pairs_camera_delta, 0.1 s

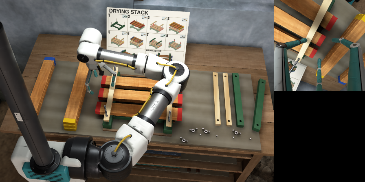R -173 -33 1492, 4 59 81, -99 -6 9, 102, tips 0 -57 199, 50 29 199, -50 29 199. Base. Camera 1302, -1 -59 -81

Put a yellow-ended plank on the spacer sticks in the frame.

position x=-62 y=-5 z=+9 rotation rx=-0.2 ry=-0.8 rz=+0.5 thumb thumb_x=+0 thumb_y=-1 thumb_z=+0 index index_x=+0 index_y=+0 index_z=+0 middle middle_x=+0 middle_y=+0 middle_z=+0
